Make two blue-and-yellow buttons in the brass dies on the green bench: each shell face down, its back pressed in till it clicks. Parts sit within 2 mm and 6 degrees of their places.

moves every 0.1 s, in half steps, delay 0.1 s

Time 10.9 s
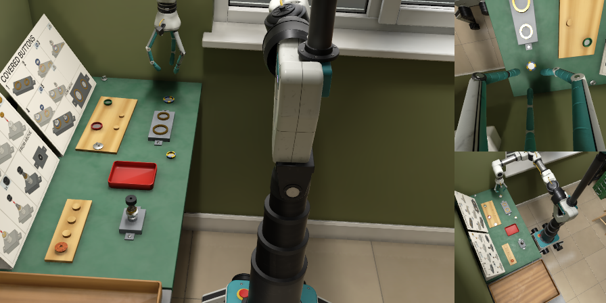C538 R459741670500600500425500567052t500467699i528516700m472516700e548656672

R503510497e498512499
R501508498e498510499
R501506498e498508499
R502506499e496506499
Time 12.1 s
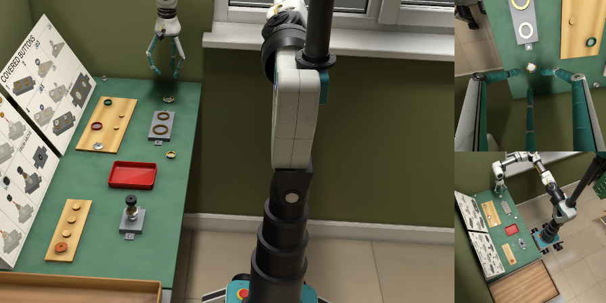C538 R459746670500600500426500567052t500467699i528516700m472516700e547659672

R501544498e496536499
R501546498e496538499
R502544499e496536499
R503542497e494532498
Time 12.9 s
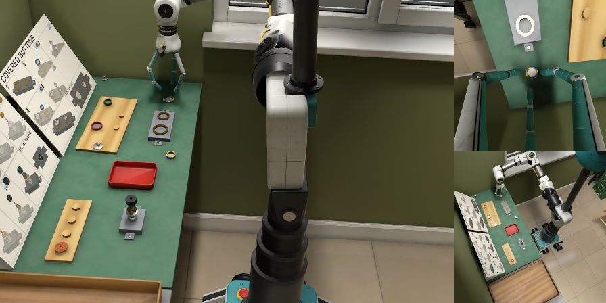C538 R459761670500600500426500567052t500467699i528516700m472516700e547669671

hold
hold
R503498497
hold
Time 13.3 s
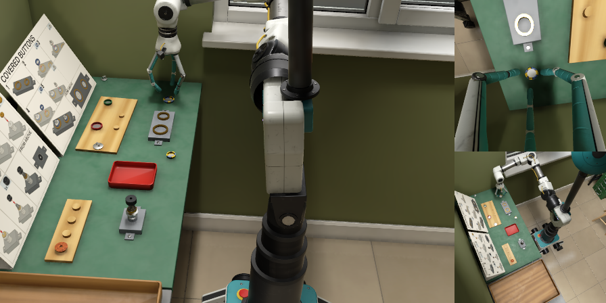C538 R459762670500600500425500567052t500467699i528516700m472516700e547669671

hold
R500510500t500504500i497498500m503499500
R499524504t500504499i495497499m505497499
R496538505t500501500i499499500m502499500
R496542505t500502500i498498500m503499500
R499542502502502501500t500506499i493496498m507496498
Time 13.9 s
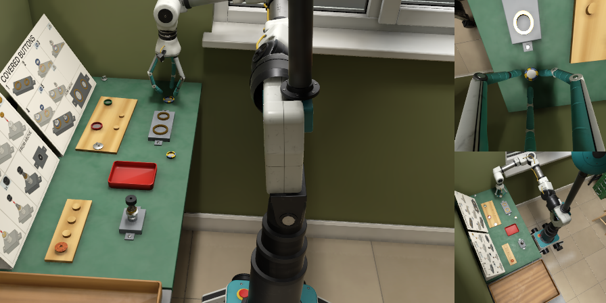C538 R458766670500600500425500567045t500470699i525514699m476514699e545671671

R500538500t500501500i498499500m502499500
R502528499i503502501m497502501
R501516498t500497501
R501508498
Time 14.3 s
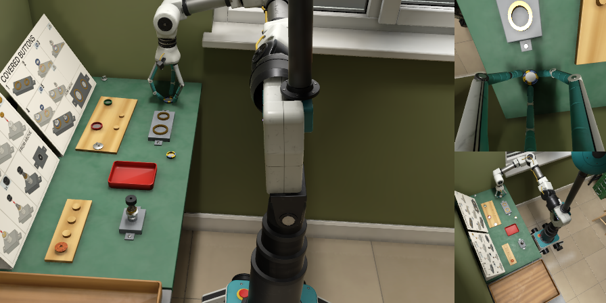C538 R458772671500600500426500567042t500472699i523514699m477514699e544672672

Rm499500500
hold
Rt500503500i497498500m503498500
Rt500505500i495497500m505497500
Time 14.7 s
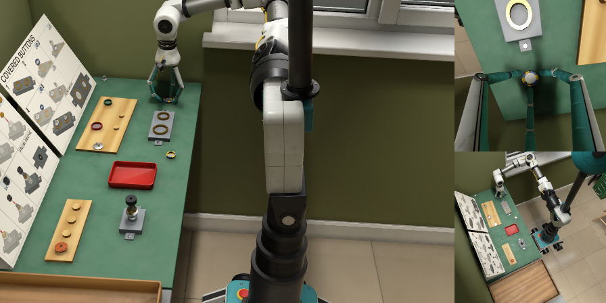C538 R458773671500600501426500567044t500471699i525514700m475514700e544672672

Rt500505500
Rt500505500i495497500m505497500
Rt500502499i497498499m503498499
Rt500506498i492495497m508495497
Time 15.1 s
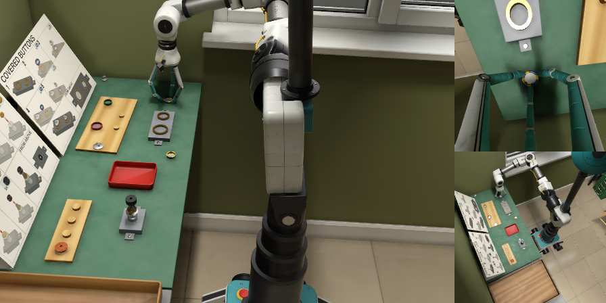C538 R458773671500600501426500567035t500476700i521512700m479512700e544672672

Rt500507498i491495497m510495497
Rm509495497
hold
hold
R503482497
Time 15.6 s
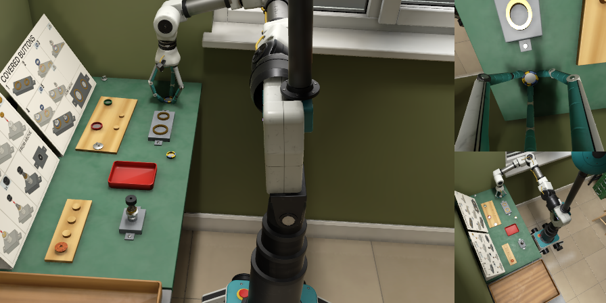C538 R458773671500600501426500567034t500477699i520511699m480512699e544672672

R503466497
R501442496
R501424490
R500420465
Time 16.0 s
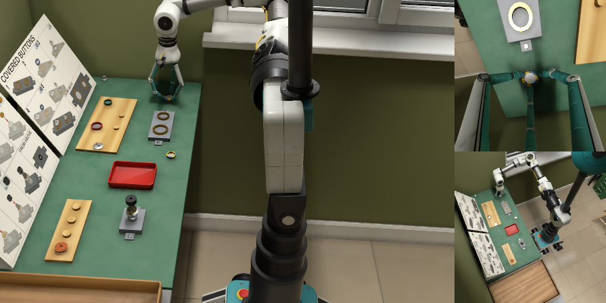C538 R458769671500600501426500567034t500477699i520511699m480512699e545671671

R500426434
R500450404
R499472385
R497490377
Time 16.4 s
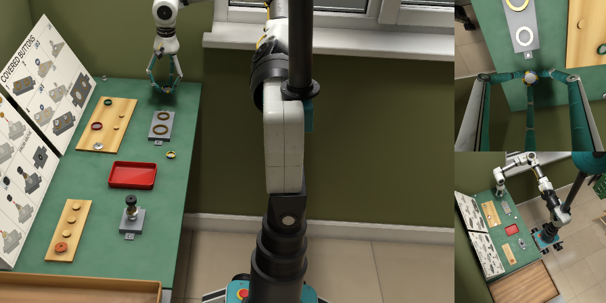C538 R458758662500600501426499567034t500477699i520511699m480512699e546669671

R496496372
R496498372
R498500373498500499500
R499516379
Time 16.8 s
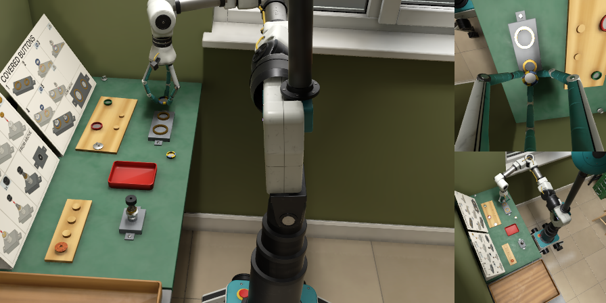C538 R456757640500600501426499567033t500477699i520511699m480512699e538679672

R497532391m508494497
R499544423
R500542454
R502534480
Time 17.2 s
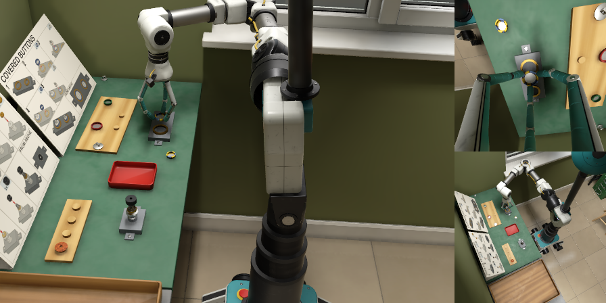C538 R456761624500600500426500567033t500477699i520511699m480511699e531689672

R502522492
R501512496
hold
hold
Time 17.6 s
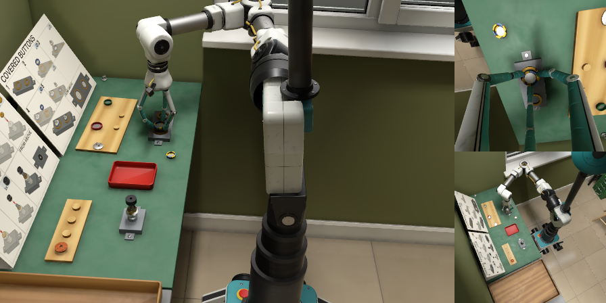C538 R455766622500600500426500567034t500477699i520511699m480511699e529691671

hold
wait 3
R502500499500498500500
R502504499
R502508499
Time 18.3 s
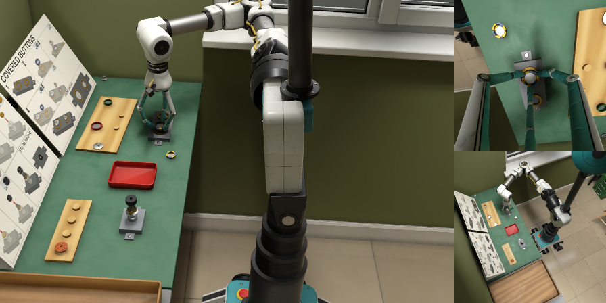C538 R455767622500600500426500567034t500477699i520511699m480511699e529691671

R501508498t500505499i494497498m506496498
R501504498t500502500i498499500m502499500
Rt500499500i501500500m499500500
Rt500499500i501501500m499501500
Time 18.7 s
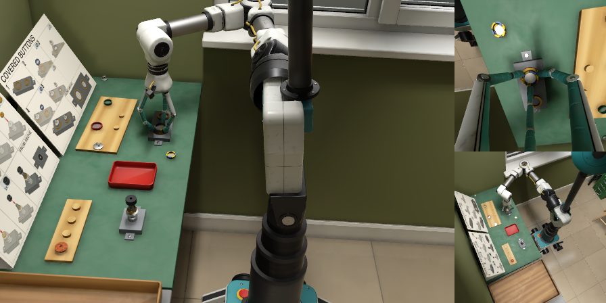C538 R456768622500600500426500567035t500476699i520512700m479512700e529691671

Rt500498500i502501500m499501500
Rt500498500i502501500m498501500
Rt500498500i502501500
Rt500498500i502501500m498501500
hold
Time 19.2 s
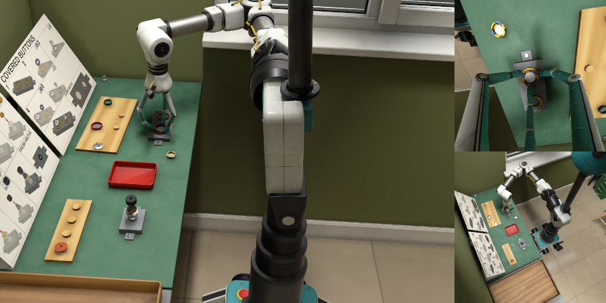C538 R456768622500600500425500567042t500473699i523514700m476513700e529691671

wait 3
R502482499t500505500i495497500m505498500
R501464498
R490440491t500505500i495497500m505497500
R476426483t500503499i496497499m504497499
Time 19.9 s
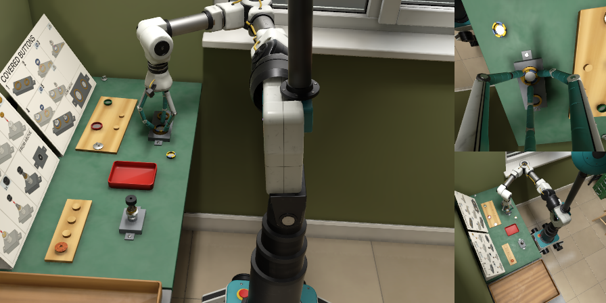C538 R455766622500600500426500567035t500476699i520512700m480512700e530691672

R447436468t500511497i487492496m513492496e430550482
R419456456t500502499i497498499m503498499
R399478445t500498501i504502501m497502501
R393488439502500501500t500495502e373562448
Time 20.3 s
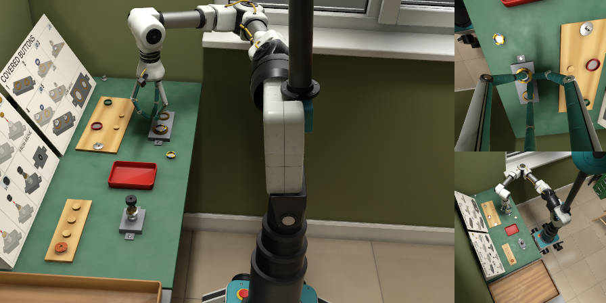C538 R448756619500600500426500567014t500484697i511506697m489506697e520697669

R391494436e380528448
R391494438e388506448
R390498440e395494446
R392502441e404490444
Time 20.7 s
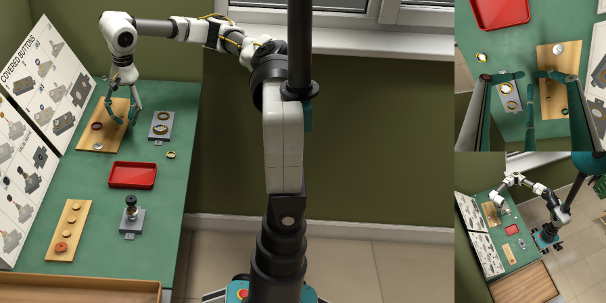C538 R427755608501600500426500567028t500479699i518510699m483510699e494705658

R408510449
R428518459
R454522472
R473520484
